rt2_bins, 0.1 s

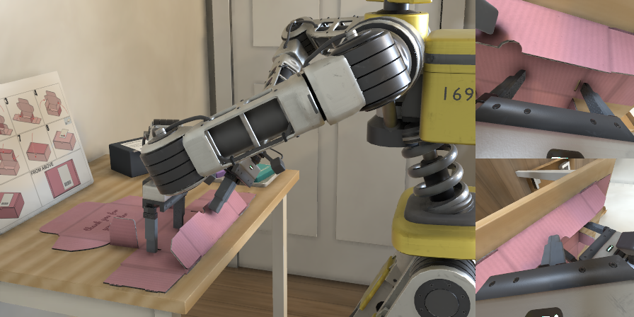R 390 -32 54, 37 53 -76, 0 82 58, 0. L 468 49 15, 8 0 -100, -1 100 0, 109. Base. Camera -73 1049 510, 34 -90 -29, -94 -35 -3

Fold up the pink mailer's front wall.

0 122 119 130 119 129 129 255 128 128 128 128 128 128 0 128 128 128
